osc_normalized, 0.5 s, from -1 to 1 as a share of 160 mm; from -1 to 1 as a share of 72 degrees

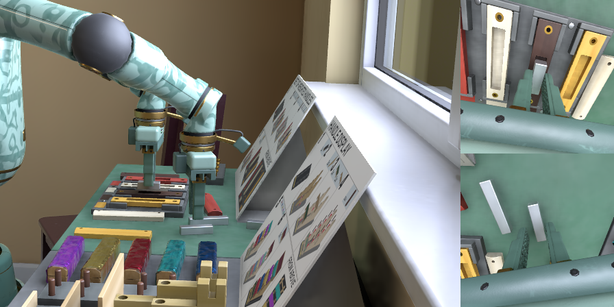R 484 -275 46, 0 0 -100, 3 -100 0, 26. L 417 -63 56, 0 0 -100, -24 -97 0, 15. Camera 235 -1672 460, 21 95 -21, 98 -21 4

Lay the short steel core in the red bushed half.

[0.001, -0.002, -0.078, 0.000, 0.000, 0.000, 0.53, 0.005, -0.008, -0.031, 0.000, 0.000, 0.000, 1.00]
